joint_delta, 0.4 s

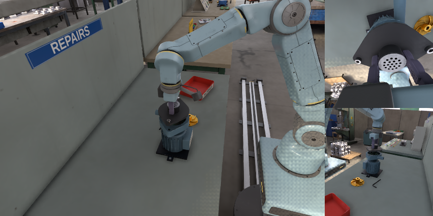R joints 12 23 31 95 -34 77 0, 541 93 211, 0 1 -100, 1 -100 -1, 46. Torso joints 413. Camera 388 629 648, 26 -75 -61, -96 -29 -6

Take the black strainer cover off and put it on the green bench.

R457488497468486550538484
